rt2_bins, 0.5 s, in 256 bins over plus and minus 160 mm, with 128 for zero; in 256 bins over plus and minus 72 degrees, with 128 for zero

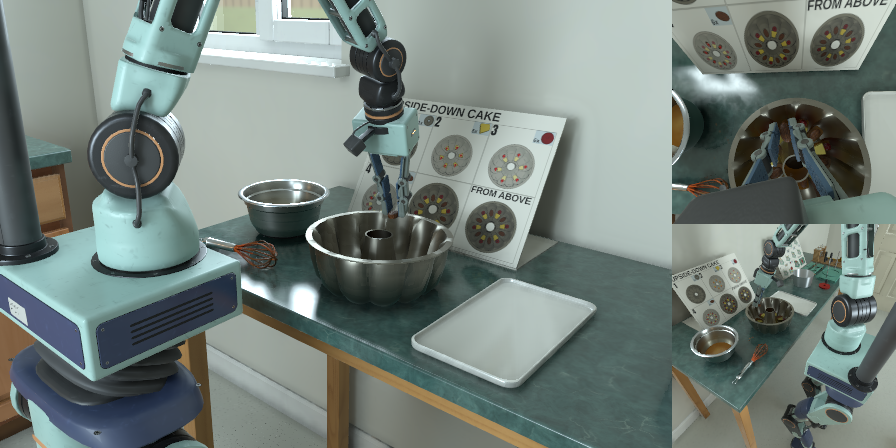R 489 -69 128, 33 8 -94, 25 -97 0, 18. Base. Camera -386 -697 473, 71 62 -34, 66 -75 0

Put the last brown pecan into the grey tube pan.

0 128 127 73 128 128 128 225 128 128 128
